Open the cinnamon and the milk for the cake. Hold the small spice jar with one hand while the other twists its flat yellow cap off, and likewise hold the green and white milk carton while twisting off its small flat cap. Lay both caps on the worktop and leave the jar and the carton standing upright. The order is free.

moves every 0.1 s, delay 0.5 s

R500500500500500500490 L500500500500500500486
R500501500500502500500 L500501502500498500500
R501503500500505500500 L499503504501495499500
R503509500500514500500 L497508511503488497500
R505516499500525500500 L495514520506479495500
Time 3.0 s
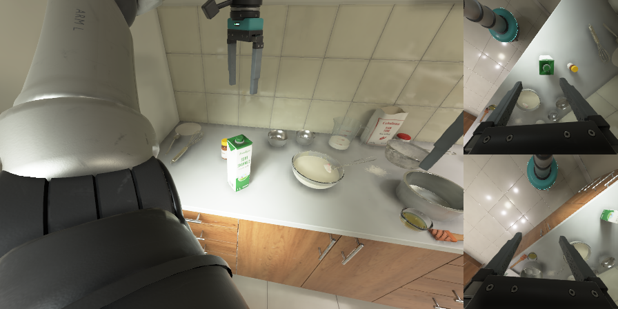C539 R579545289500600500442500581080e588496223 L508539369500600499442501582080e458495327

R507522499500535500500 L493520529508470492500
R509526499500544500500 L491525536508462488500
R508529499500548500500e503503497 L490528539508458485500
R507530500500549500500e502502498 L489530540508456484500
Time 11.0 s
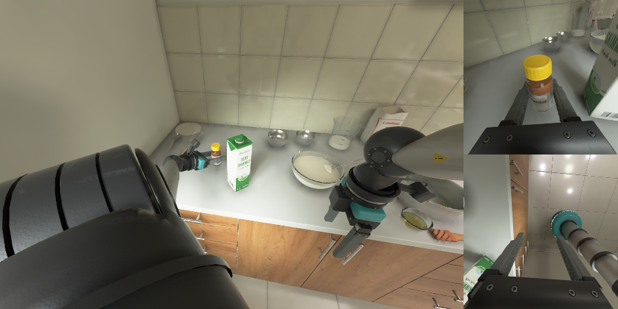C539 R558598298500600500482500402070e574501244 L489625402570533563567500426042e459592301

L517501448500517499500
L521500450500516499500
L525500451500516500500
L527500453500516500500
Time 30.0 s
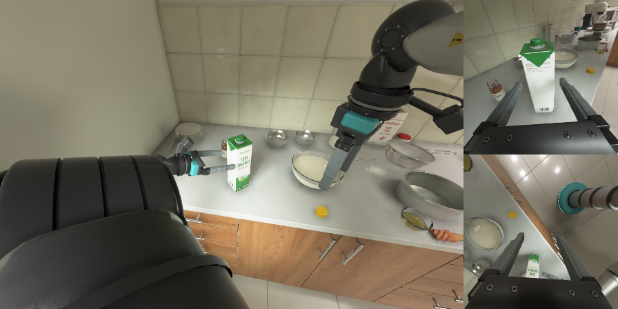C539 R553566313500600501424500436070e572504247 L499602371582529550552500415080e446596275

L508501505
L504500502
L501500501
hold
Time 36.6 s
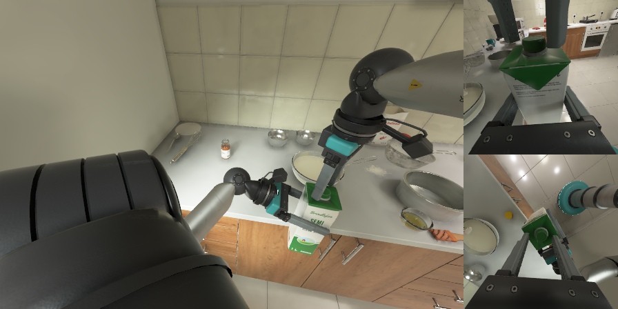C539 R552578314500600500424500436049e572510250 L560600311592530476475500403066e459600279

R501503496500500500460
R501502497500500499460
R500500499500500499463
R499500500
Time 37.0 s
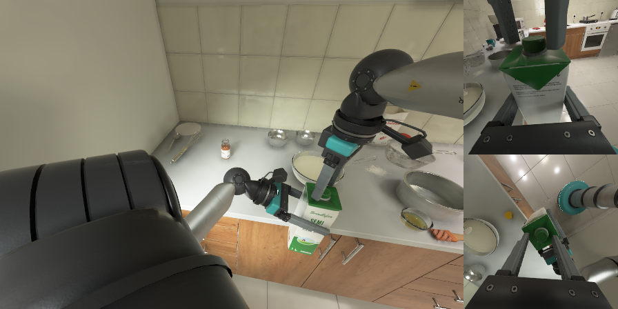C539 R552578314500600500423500436049e572510250 L560600311592530476475500403066e459600279

hold
hold
R500500499501492500500
R500500500500482500500
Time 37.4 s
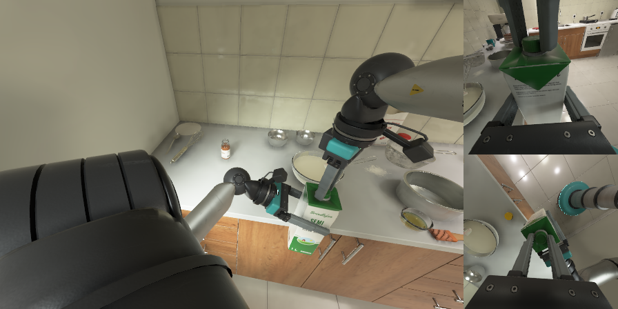C539 R552579313500600500424500436027e573510249 L560600311592530476475500403066e459600279

R500500499500472500500
R500500500500465500500 L500498499500503500500
R500500500500456500500
R499499500500450500500
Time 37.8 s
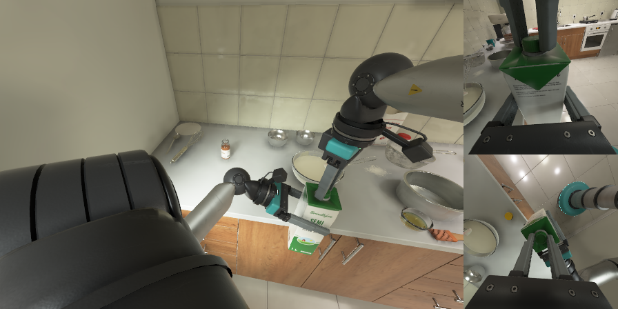C539 R552579313500600500424500435026e572510249 L560600311593530476475500403066e459600279

R499500499500447500500
R499500500501447500500
R500500500501447500500
R500500500500446500500
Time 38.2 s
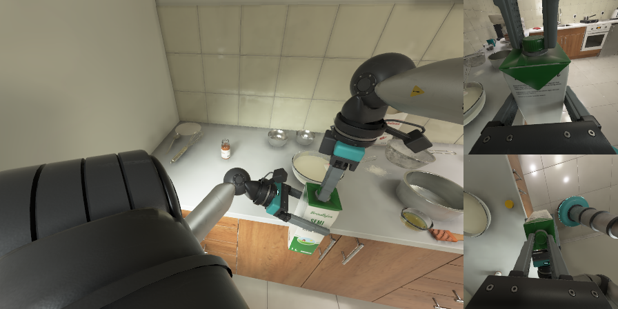C539 R552579313500600500458500409026e573511249 L560600311592530476475500403066e459600278

R500500500500447500500
R499499500501447500500
R499499500501447500500
R500500500501446500500
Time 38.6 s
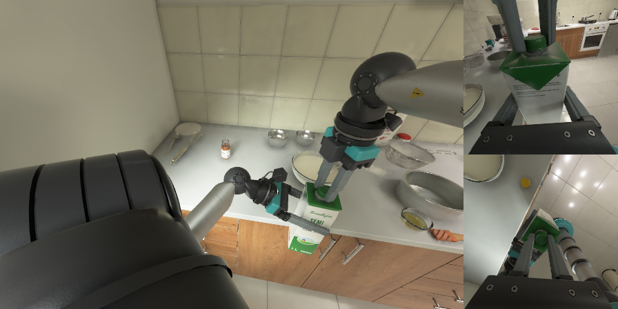C539 R552579313500600500544500410026e575515249 L560599311592529475474500403066e460600279

R499500500500446500500
R500500500500447500500
R499500500501447500500
R499500500501447500500
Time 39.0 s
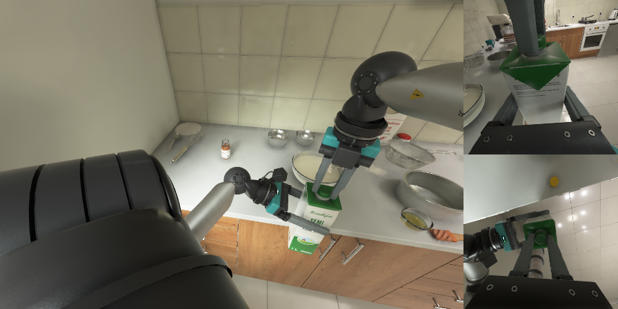C539 R552578313500600500591500458026e575516249 L560599311592529475474500403066e460600279

R499499500500446500500
R499499500500447501500
R499500500500447501500
R499500500501447501500
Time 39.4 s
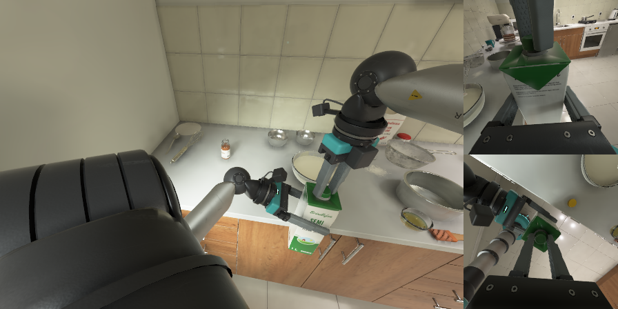C539 R552578313500600499594500535026e575518250 L560599311592529475474500403066e460600279

R499500500501447500500
R499499500500446500500
R499499500500446500500
R499500500500447501500
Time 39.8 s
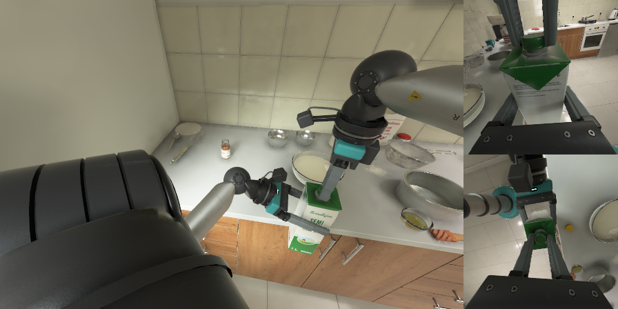C539 R552578313500600499541501591026e575520250 L560599311592529475474500403066e460600279

R499500500500447501500
R499499499500450500500
R499496499500468500500
R500493499
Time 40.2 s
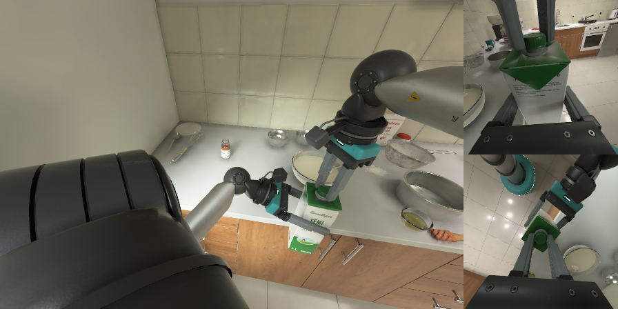C539 R552578313501600499463501593026e575521250 L560599311592529475474500403066e460600279

R500490500
R500489500500500500500
R500490500 L499498500
R500492499
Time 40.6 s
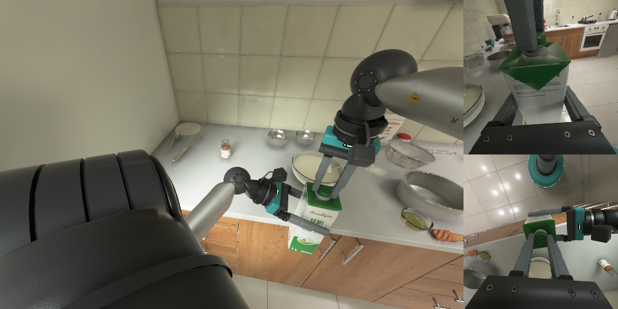C539 R552578313501600500410501544026e576522250 L560599311592529475474500403066e460600279

R500495499 L499498500500499500500
hold
hold
hold
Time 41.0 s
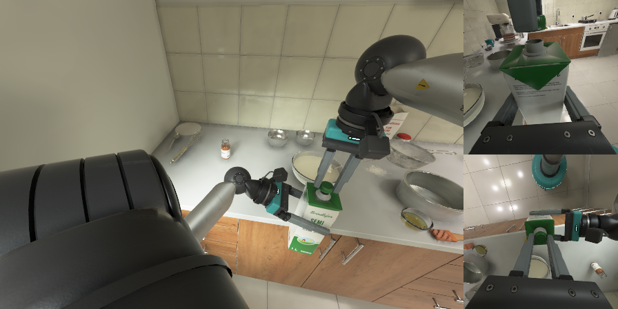C539 R552574313500600500409500540026e575520250 L560599311592530475474500403066e460600279

R505501503501506500500
R512502508503514499500
R522504514505525499500
R530507519507534499500 L499498501
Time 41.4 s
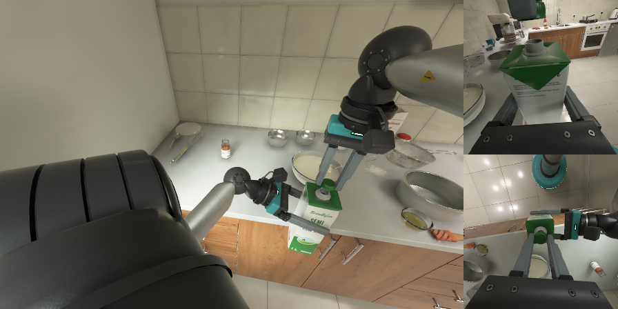C539 R552572313500600500409500541026e575519250 L560599311592530476475500403066e459600279

R537511522508542500500 L497498506500498500500
R539514523510546501500 L493498512500496500500
R539519522511547503500 L488498520500494500500
R538524520511547504500 L484497526500491500500
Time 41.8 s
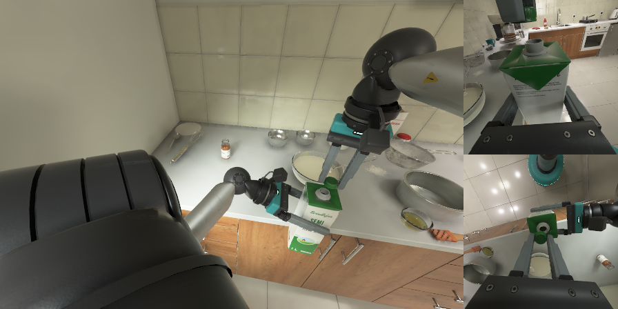C539 R556572316501600502415500553026e575519250 L560599311592530476475500403066e459600279

R536529519512547505500 L481497534501489500500e495498497
R532532516512546506500 L478497537501488500500e496498499
R529536513513546508500 L477497539500488500500
R525539510514546509500 L476497539500487500500
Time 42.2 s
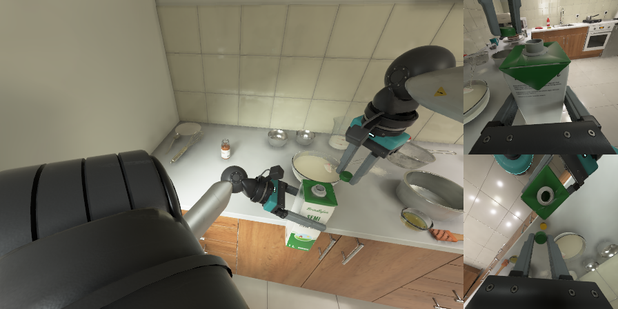C539 R571578325505599513464490593026e575522250 L558599314593530479479500402066e459600279

R522541508514545510500 L476496539500487500500
R520543505514545512500 L476497539500487500500
R517545503515545514500 L475497538500487500500
R515546502516544515500 L475497538500487500500
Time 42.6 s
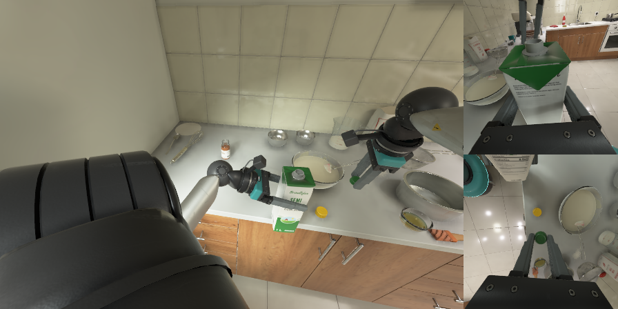C539 R586591333509597525533474591026e576530251 L549599329595530495495500400066e456599278

R512546500516543516500 L474497538500487500500
R510544499515540516500 L473496538501487500500
R507539499513531513500 L473496537501487500500
R504533498510523510500 L473497536500487500500
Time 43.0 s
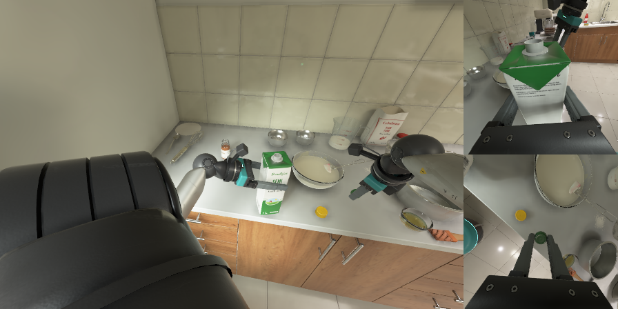C539 R596609336514592536586471543026e577541249 L539599346594530513514500401066e454598280

R503525499505513506500 L474498534500488500500
R501517500502505502500 L477500529500489500500
R499511500 L481504523500492500500
R500506499 L487507515500494500500
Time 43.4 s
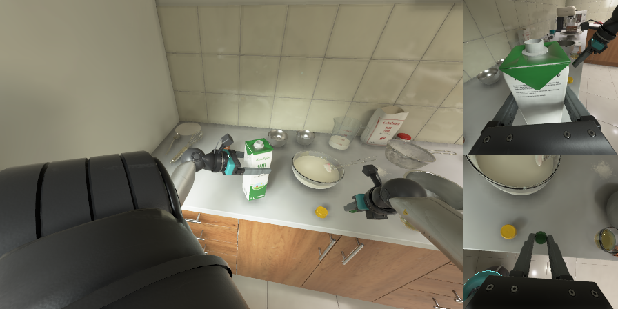C539 R601629336518587546598491480026e575554246 L528598363590530531533500405066e452597282

R500502499 L493509508
L497512502
R500501499 L499511500
L500509499
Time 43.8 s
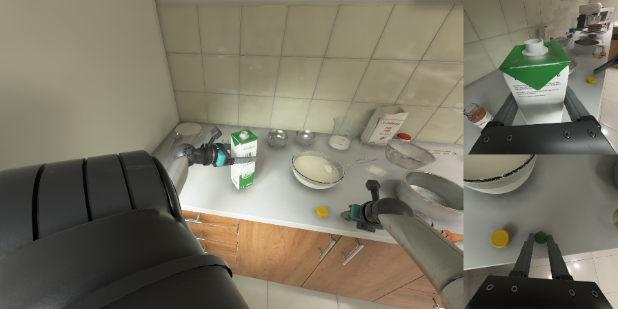C539 R602639336519585549593500464026e568561248 L517599376583530546548500412066e452596285

L500504499
L500502499
hold
hold
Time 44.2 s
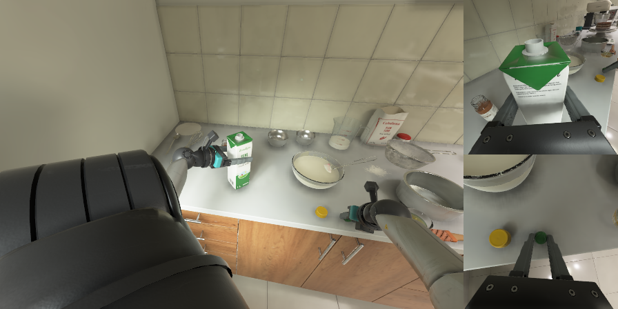C539 R602639336519585549593500464026e565561250 L514604380582530549552500414066e453597285

R500501499500500500534 L500500500500500500513
hold
L500503499
hold
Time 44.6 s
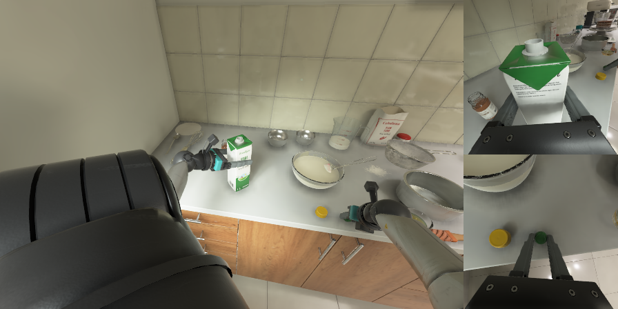C539 R602639336519585549593500464026e565561250 L514606380582530549552500414066e454597285

R500500500
hold
hold
hold
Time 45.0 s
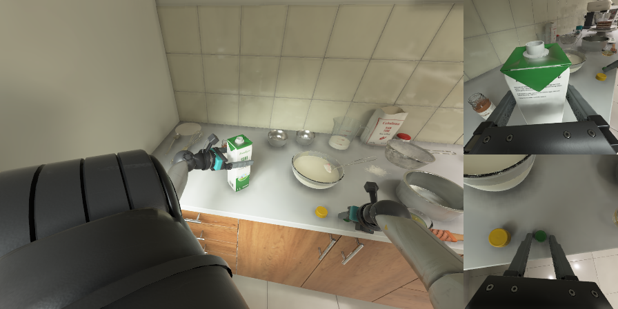C539 R602640336519585549593500464041e565561250 L514605380582530549552500414079e454597285

R500499500 L499500500
R500498500 L498500499
R501492501 L493500496
R500484501 L486500491
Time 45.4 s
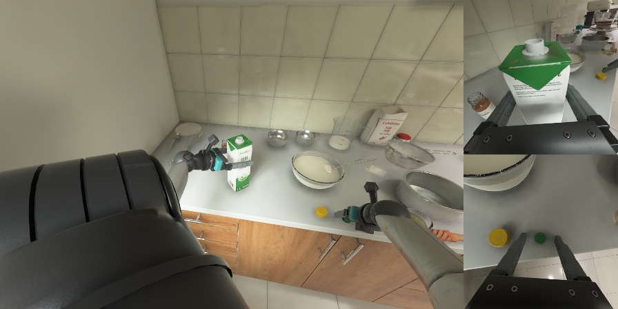C539 R602640336519585549593500464060e565561250 L514606380582530549552500414079e454597285

R500474500 L477500486
R500466499 L470500482
R500461500 L464500479
R499462500 L462500478
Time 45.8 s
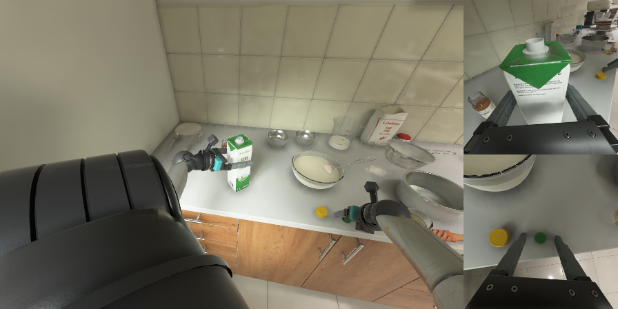C539 R602639336519585549593500464060e566561249 L514606379582530549551500414079e454597285

R499469500 L464500479
R500479500 L467500480
R500489500 L473500484
R500496500 L482500489
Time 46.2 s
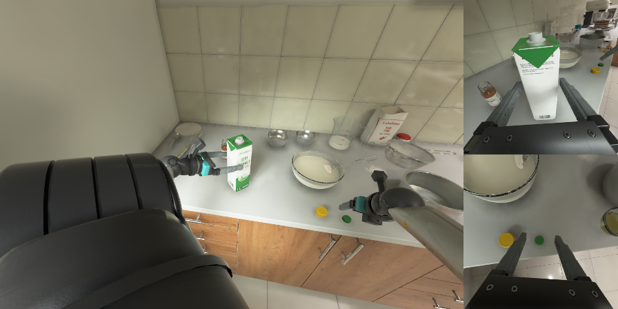C539 R602627336520585549593499464060e576556244 L503606373582530549552500414079e449597278

L490500494
hold
hold
hold
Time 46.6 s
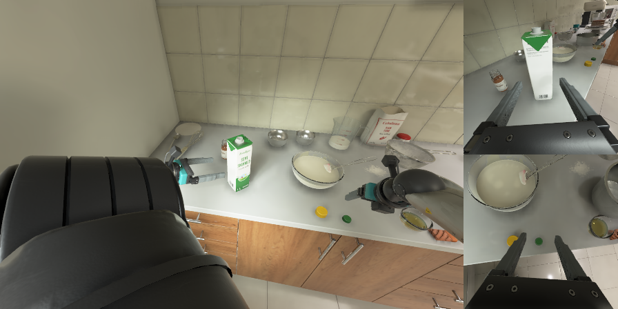C539 R602615336520585549593499464060e582549241 L488606364582530549552500414079e443594268

hold
hold
hold
hold
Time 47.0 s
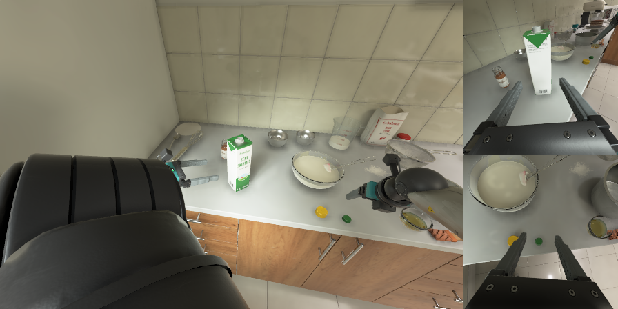C539 R602615336519585549593500464060e583548241 L484606361582530549552500414079e441593265

hold
hold
hold
hold
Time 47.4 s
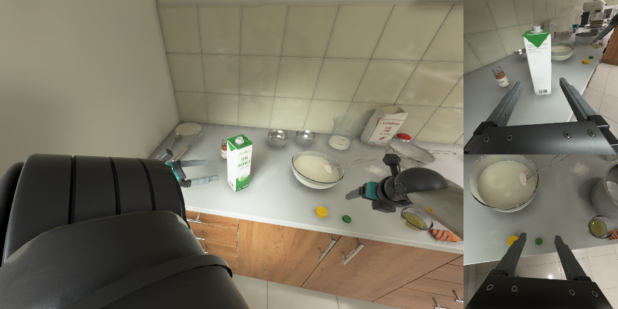C539 R602615336519585549593500464060e583549241 L484606361582530549552500414079e441593265

hold
hold
hold
hold
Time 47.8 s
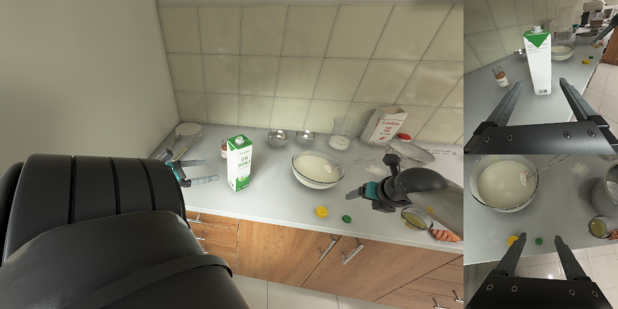C539 R602615336519585549593500464060e583549241 L484606361582530549552500414079e441593265

done
